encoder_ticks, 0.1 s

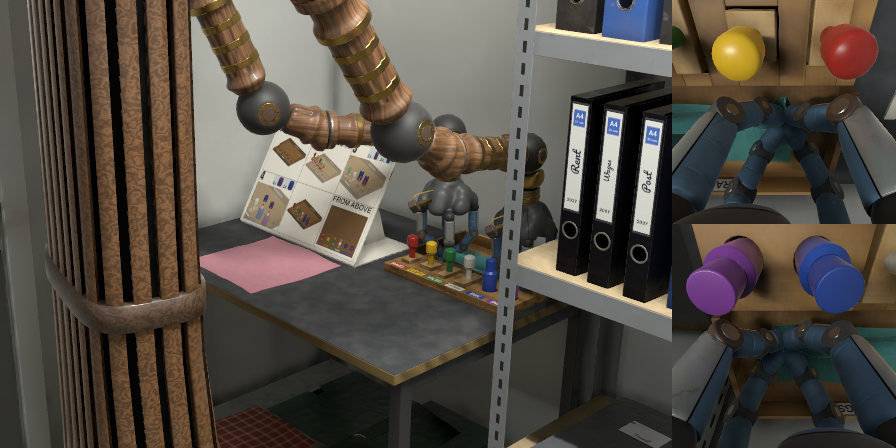R joints -9 28 -12 52 5 -75 -40, 729 -68 29, 7 2 -100, 52 85 5, 4, tips 0 -11 174, 11 -2 174, -2 12 173, -9 0 173. L joints -6 18 -7 67 0 -81 -19, 682 139 28, 7 2 -100, -85 53 -5, 5, tips 0 13 175, 11 1 174, -2 -12 173, -11 -1 174. Torso joints 604. Base. Camera -584 -1586 841, 46 82 -33, 87 -49 1
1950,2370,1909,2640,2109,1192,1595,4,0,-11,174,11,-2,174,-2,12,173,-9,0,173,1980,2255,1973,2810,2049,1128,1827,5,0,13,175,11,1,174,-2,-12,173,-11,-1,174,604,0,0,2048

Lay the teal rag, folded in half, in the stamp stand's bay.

1950,2371,1907,2638,2102,1193,1597,29,0,-32,178,31,0,178,0,32,178,-32,0,178,1980,2255,1971,2810,2043,1124,1828,30,0,33,178,31,0,177,0,-32,177,-31,0,177,604,0,0,2048
